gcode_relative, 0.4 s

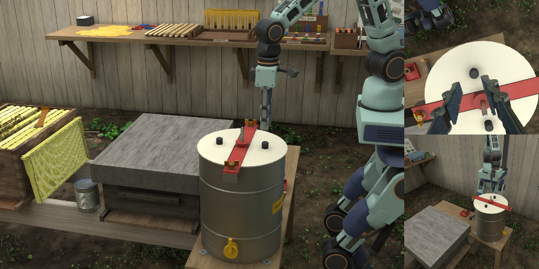R 392 256 456, 0 0 -100, 1 100 0, 38. Base. Camera 232 1605 1000, 24 -88 -40, -97 -25 -2

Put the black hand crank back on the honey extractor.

G91 G1 X4.8 Y-67.8 Z16.8 A0.2 B-1.5 C0.0 S37.8
